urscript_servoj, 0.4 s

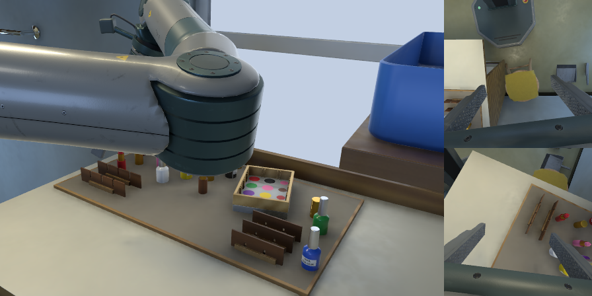R joints 70 75 -58 119 -70 89 -53, 464 -345 162, -4 41 -91, 99 13 1, 128. L joints 115 26 -73 128 -55 96 -72, 355 72 325, 0 0 -100, 0 100 0, 128. Torso joints 617. Base. Camera -109 -792 419, 87 34 -36, 38 -92 3
servoj([1.2241, 1.3024, -1.0131, 2.0684, -1.2145, 1.5466, -0.9211]) # right
rq_move(0) # right
servoj([2.0104, 0.4520, -1.2783, 2.2388, -0.9578, 1.6794, -1.2591]) # left
rq_move(0) # left
set_torso([0.617])
set_base([0.000, 0.000, 0.0000])

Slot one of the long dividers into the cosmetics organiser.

servoj([1.4435, 1.1577, -1.2221, 2.0766, -1.2601, 1.5757, -0.6667]) # right
servoj([2.0107, 0.4518, -1.2780, 2.2393, -0.9573, 1.6785, -1.2584]) # left
set_base([0.000, 0.000, 0.0003])
